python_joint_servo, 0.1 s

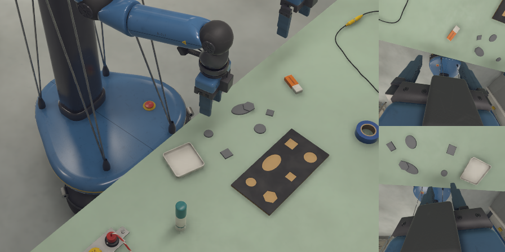R joints -9 20 83 0 -103 -1, 550 -144 109, -1 0 -100, 17 -98 0, 43. L joints -6 27 85 0 -112 6, 583 163 181, 0 0 -100, 0 -100 0, 94. Torso joints 762. Camera 1101 -971 1295, -36 49 -79, 79 62 2
right.servo_j([-0.153, 0.348, 1.448, -0.003, -1.802, -0.024])
right.gripper.move(0.043)
left.servo_j([-0.105, 0.471, 1.487, 0.000, -1.958, 0.106])
left.gripper.move(0.094)
torso.move(0.762)

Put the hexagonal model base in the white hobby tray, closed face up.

right.servo_j([-0.244, 0.406, 1.318, -0.006, -1.722, 0.032])
